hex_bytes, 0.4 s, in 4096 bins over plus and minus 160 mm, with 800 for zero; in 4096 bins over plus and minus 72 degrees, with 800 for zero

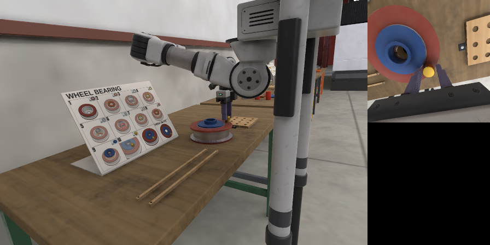R 178 235 948, 0 100 0, 59 0 81, 37. Base. Camera 324, -2 25 97, 100 7 0

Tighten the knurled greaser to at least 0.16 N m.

7FE8028207EA80057AA92800800800
